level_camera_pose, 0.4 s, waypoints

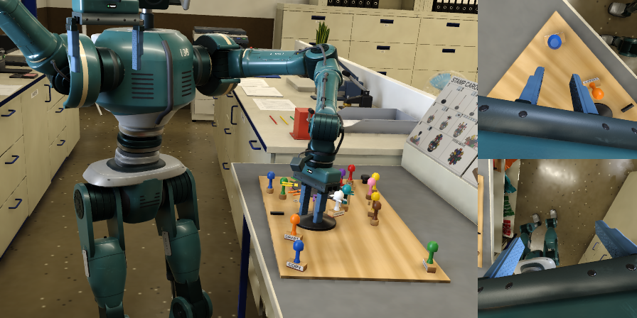R -240 141 1002, 0 100 0, -80 0 -60, 110. L 195 486 1150, -6 100 -4, -55 0 84, 40. Base. Camera 621, 2 30 95, 100 -5 0
R440535501500600500420500440110 L549621537494600496445500584040 B500500500

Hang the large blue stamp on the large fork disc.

L542624529500600500432500573040
